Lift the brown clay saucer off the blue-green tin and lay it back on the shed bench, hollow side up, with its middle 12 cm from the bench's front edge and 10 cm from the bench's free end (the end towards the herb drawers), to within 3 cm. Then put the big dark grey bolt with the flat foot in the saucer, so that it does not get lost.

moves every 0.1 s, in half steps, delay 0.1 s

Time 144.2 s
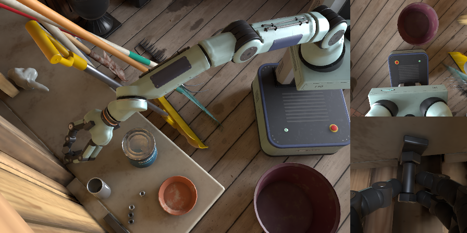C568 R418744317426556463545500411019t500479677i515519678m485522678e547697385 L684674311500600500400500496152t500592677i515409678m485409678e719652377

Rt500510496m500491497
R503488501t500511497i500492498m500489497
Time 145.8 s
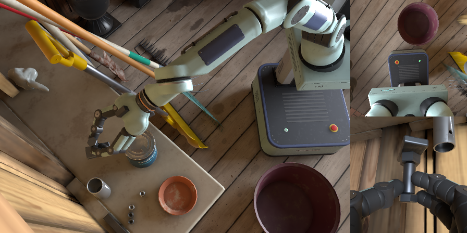C568 R450706311426556463545500411012t500482675i515512675m485522678e573660390 L684674311500600500400500496152t500592677i515409678m485409678e719652377

R593502456i500495498m500485495e543468503
R597500455e544472501
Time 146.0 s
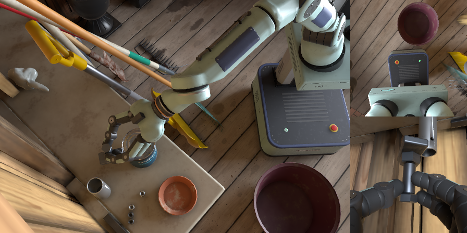C568 R457706307426556463545500411012t500482675i515512675m485522678e577656391 L684674311500600500400500496152t500592677i515409678m485409678e719652377

R597500455
R595502457
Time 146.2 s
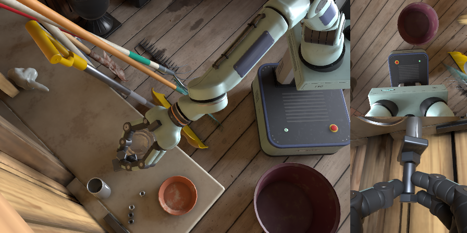C568 R470706301426556463545500411012t500482675i515512675m485521678e582653391 L684674311500600500400500496152t500592677i515409678m485409678e719652377

R595508457
R594518458
